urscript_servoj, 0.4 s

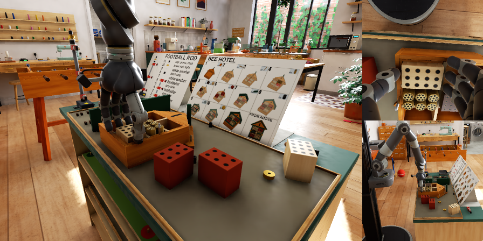R joints 15 33 33 133 -50 28 -39, 431 108 101, 1 3 -100, 9 100 3, 86, tips 0 -56 176, 30 53 178, 0 53 178, -30 53 179. Torso joints 768. Camera 186 -328 309, 67 65 -36, 69 -72 0
servoj([0.2701, 0.5730, 0.5838, 2.3190, -0.8649, 0.4833, -0.6726])
rq_move(112)
set_thumb([0.000, -0.056, 0.176])
set_index([0.030, 0.053, 0.178])
set_middle([0.000, 0.053, 0.178])
set_ring([-0.030, 0.053, 0.179])
set_torso([0.768])

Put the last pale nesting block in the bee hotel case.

servoj([0.4121, 0.5102, 0.6726, 2.2890, -0.7675, 0.5965, -0.8122])
rq_move(98)
set_thumb([0.000, -0.060, 0.176])
set_index([0.030, 0.057, 0.178])
set_middle([0.000, 0.057, 0.178])
set_ring([-0.030, 0.057, 0.179])
